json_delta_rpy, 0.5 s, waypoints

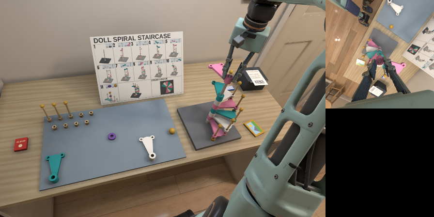R 417 -365 305, 0 0 -100, 81 58 0, 25. Base. Camera 62 152 770, 52 -37 -77, -47 -88 10

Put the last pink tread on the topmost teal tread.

{"arm": {"position": {"x": 0.2, "y": 0.0, "z": -65.8}, "rotation": {"roll": 0.0, "pitch": -0.1, "yaw": 0.0}, "grip": 0.14}, "base": {"forward": -0.1, "left": 0.0, "turn_left": 0.0}}
